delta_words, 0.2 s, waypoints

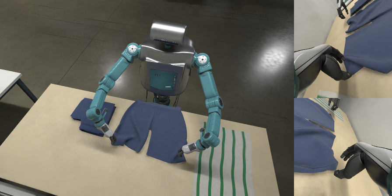R -237 1059 461, 3 100 -4, 65 -5 -75, 48, tips 15 15 124, 21 78 126, 4 78 125. L 251 1059 359, -3 100 -1, 97 3 24, 44, tips 15 -17 124, 21 -76 125, 4 -77 125. Base. Camera 1951, 0 80 60, 100 -1 0

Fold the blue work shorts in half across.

R right 5 down 15 away 5 tipaway 0 open 10t500495500i500505500m500505500 L down 15 tipaway 0 close 1t500500500 B500500500
